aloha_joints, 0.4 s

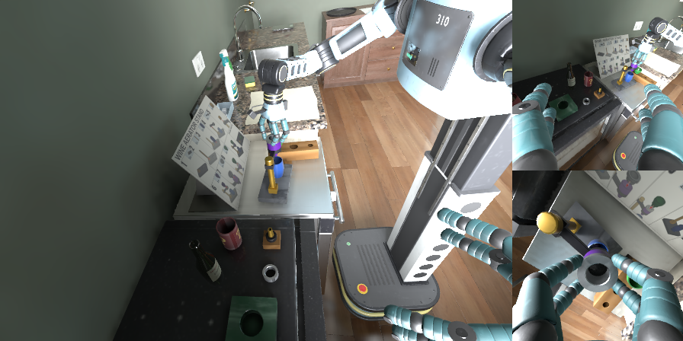R joints 50 28 -56 99 53 -99 112, 486 -100 200, 10 5 -99, 53 -85 1, 33, tips 18 -25 130, 19 25 131, -19 25 131, -19 -25 131. L joints -36 42 71 106 -57 93 -144, 323 466 400, 64 -68 -36, -69 -71 11, 112, tips 19 66 131, 19 -66 131, -19 -66 131, -19 66 131. Torso joints 869. Base. Camera 470 578 677, 11 -73 -67, -99 -1 -15
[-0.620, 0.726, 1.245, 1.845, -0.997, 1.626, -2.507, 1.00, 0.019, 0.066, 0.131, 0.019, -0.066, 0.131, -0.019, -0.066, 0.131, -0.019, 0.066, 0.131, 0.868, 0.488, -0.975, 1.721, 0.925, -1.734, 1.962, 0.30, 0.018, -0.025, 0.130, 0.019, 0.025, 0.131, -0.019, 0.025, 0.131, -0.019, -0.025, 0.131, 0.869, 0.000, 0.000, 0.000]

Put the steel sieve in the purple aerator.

[-0.620, 0.726, 1.245, 1.844, -0.998, 1.626, -2.508, 1.00, 0.019, 0.066, 0.131, 0.019, -0.066, 0.131, -0.019, -0.066, 0.131, -0.019, 0.066, 0.131, 0.869, 0.486, -0.975, 1.721, 0.924, -1.735, 1.963, 0.41, 0.018, -0.032, 0.131, 0.019, 0.032, 0.131, -0.019, 0.033, 0.131, -0.019, -0.032, 0.131, 0.869, 0.000, 0.000, 0.000]
